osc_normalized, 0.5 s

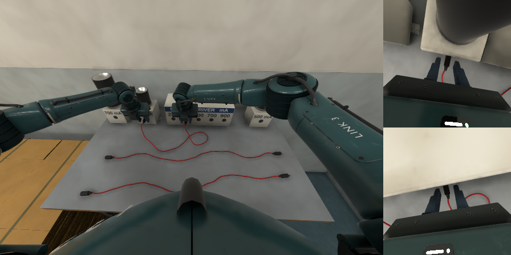R 584 30 56, 35 0 -94, -3 -100 -1, 32. L 590 245 56, 35 -1 -94, -4 -100 0, 32. Base. Head 0 46. Camera 110 0 495, 70 0 -72, 0 -100 0

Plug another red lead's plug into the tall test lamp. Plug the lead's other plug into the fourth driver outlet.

[-0.056, -0.017, 0.114, 0.000, 0.001, -0.140, 0.42, -0.052, 0.007, 0.117, 0.000, 0.001, 0.139, 0.42, 0.000, 0.000, 0.000, 0.000, 0.000]
